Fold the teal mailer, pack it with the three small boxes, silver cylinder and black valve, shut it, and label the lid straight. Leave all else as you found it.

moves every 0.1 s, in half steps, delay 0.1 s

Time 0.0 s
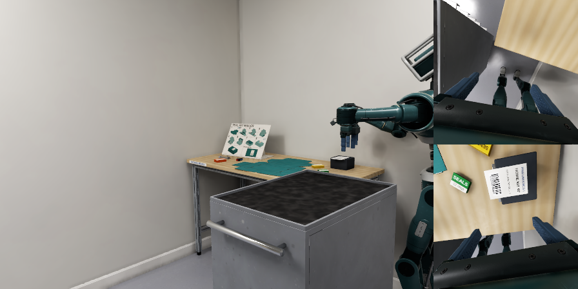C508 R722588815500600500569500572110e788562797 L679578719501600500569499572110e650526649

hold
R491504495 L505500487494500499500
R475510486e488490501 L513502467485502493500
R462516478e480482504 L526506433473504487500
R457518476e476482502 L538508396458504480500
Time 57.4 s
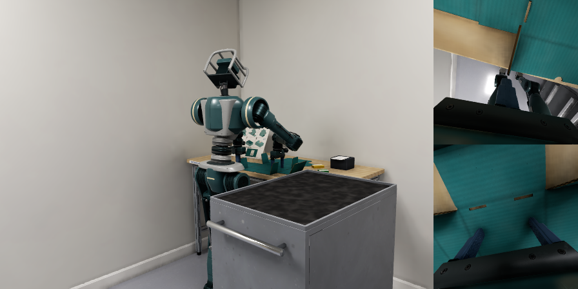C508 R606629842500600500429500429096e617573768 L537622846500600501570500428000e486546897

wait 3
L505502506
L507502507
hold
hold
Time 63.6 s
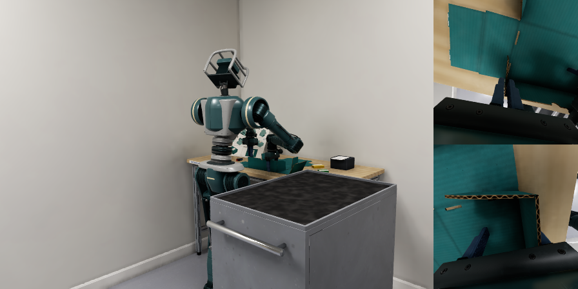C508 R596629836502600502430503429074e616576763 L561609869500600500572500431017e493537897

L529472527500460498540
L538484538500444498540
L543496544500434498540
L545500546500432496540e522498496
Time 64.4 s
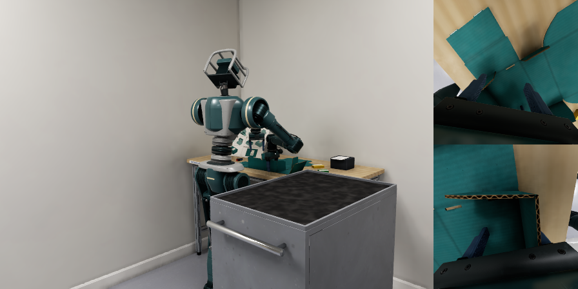C508 R596629836502600502430503429074e616576763 L577604884504600502599496513089e502536896

L545500546500430496500
L545504546500432496500
L542514542500440498500
L538530536500452498500
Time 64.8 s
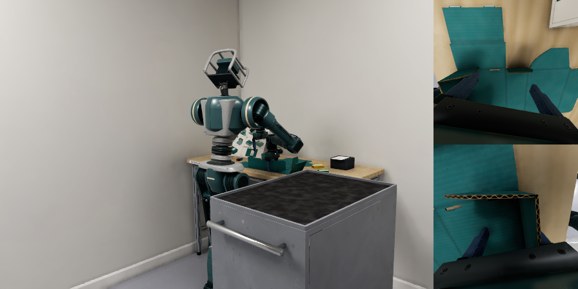C508 R596629836502600502430503429074e616576763 L585604892505600504584494554108e507537894

L529554529500470498500
L520574522500486498500
L514582515500496500500
L509580509
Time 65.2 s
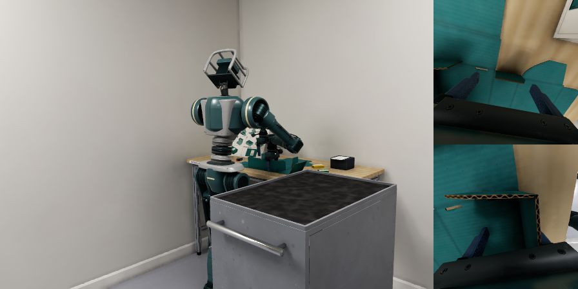C508 R596629836502600502430503429074e616576763 L590615897505600504571493570108e514542890

L507562505
L504540504
L502520504
hold
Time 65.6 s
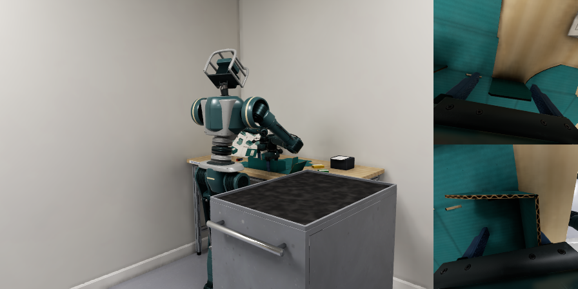C508 R596629836502600502430503429074e616576763 L590626898505600505572493569108e517548886

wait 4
L502506504
hold
hold
hold
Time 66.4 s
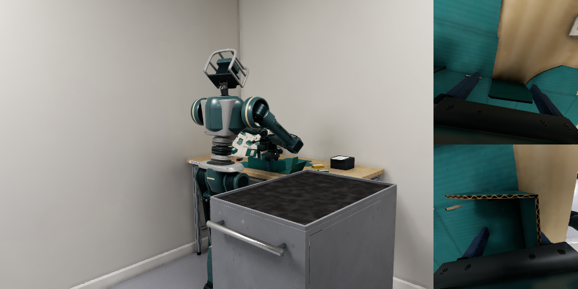C508 R596629836502600502430503429074e616576763 L590626898505600505572493569108e517548886

L504506502500500500486
hold
L500504498
L495500494
L493492495498500502500
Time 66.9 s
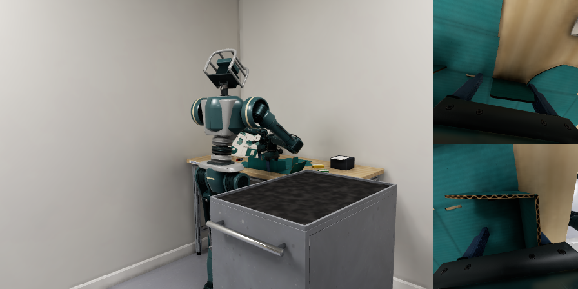C508 R596629836502600502430503429074e616576763 L590626897506600505572492569095e516549886

L491488493496500504500
L489480489495500507500
L486476485493500507500
R500534500 L482472484491500509500
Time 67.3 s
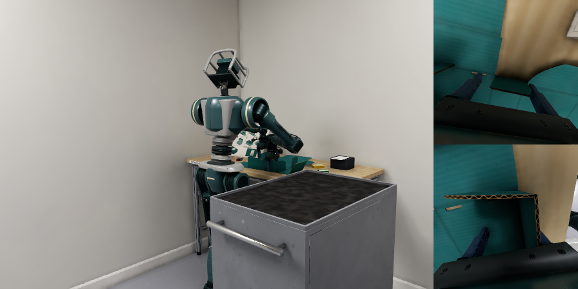C508 R596629836502600502430503429074e616576763 L589620895504600504572494569096e514546888

L478472480
L475472472495500507500
L469476469
L464482463
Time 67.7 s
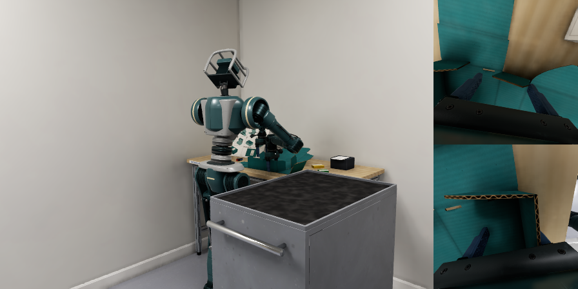C508 R596629836502600502430503428074e616576763 L584612891502600502572497570096e510542891

L460488462
L458494460
L456502460
L458510460
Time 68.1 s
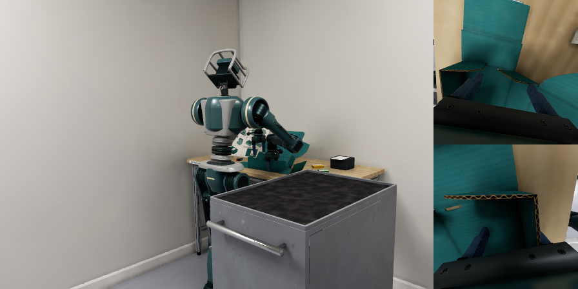C508 R596629836502600502430503428074e616576763 L578609884502600502572497570095e504540894

L460516464
L467522469
L474526477
L482530486
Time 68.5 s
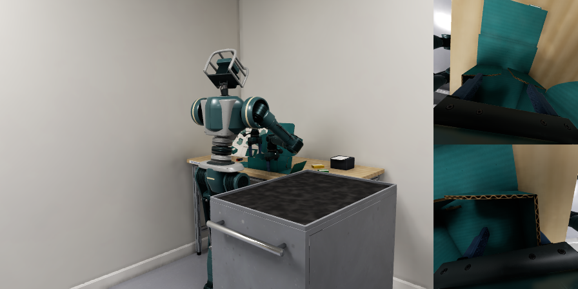C508 R596629836502600502430503428074e616576763 L570610877502600502572498570095e498541896

L489532493
L491534495
L494538497496500504491
L494540497
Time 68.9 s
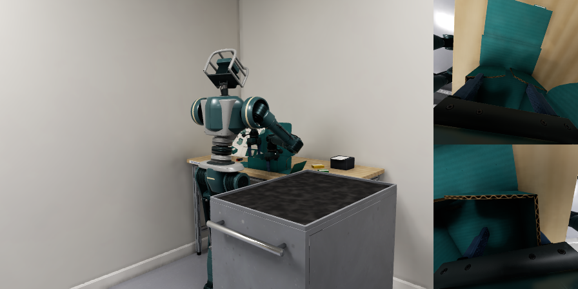C508 R596629836502600502430503428074e616576763 L569611876502600501572498570091e497541896

L496538498498500502492
L496538500
L498538502
hold
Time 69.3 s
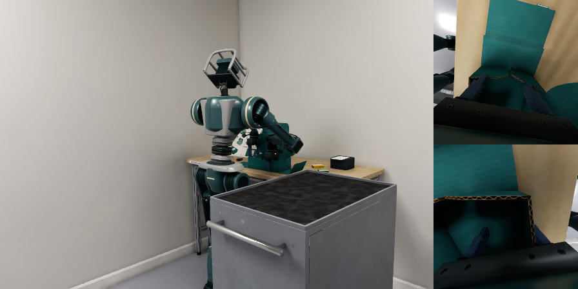C508 R596629836502600502430503428074e616576764 L569611876500600499572501569078e498542895

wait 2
R500516498495502507510
R502492498
R507448491
R521404486
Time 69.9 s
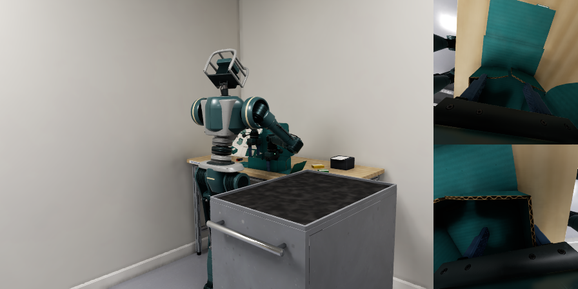C508 R596628835501600501430501429070e617575763 L569611876499600499572501569078e498542896

R537394472e540456480
R557408462
R582438452498500500500
R603466448
